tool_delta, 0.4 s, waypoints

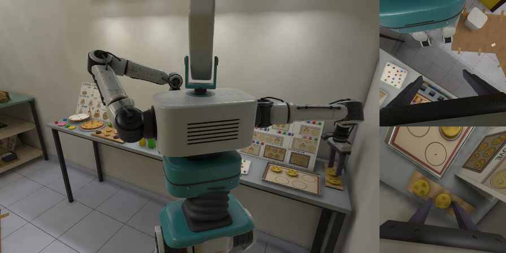R 759 648 1022, 8 100 0, 6 0 100, 66. L -63 444 983, 0 100 0, -96 0 -27, 128. Base. Camera 688, 0 38 93, 100 -1 0

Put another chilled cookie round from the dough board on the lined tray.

R501501514500500500500 L500500500 B500500500
